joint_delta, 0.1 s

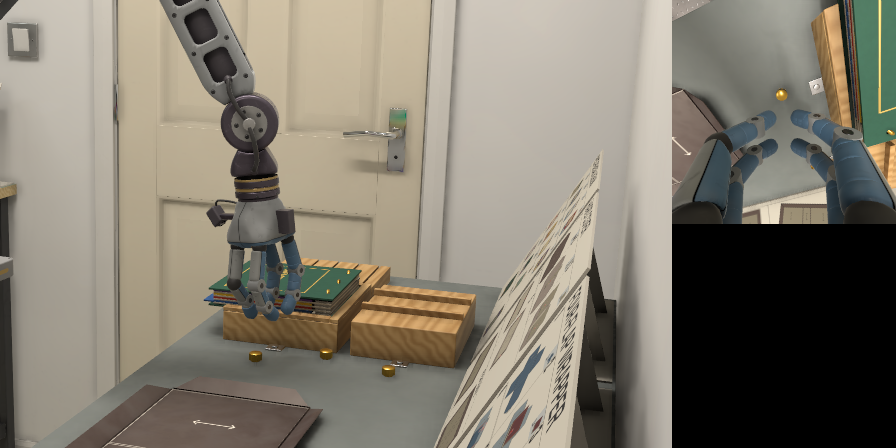R joints 76 35 117 -4 21 -54, 380 -504 904, 1 -12 -99, 95 -31 5, 15, tips 18 -15 147, 18 15 147, -18 15 147, -18 -15 147. Torso joints 461. Camera -889 -939 1304, 94 26 -21, 27 -96 4

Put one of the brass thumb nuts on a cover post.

R504547454534563475499t500500500m500500500
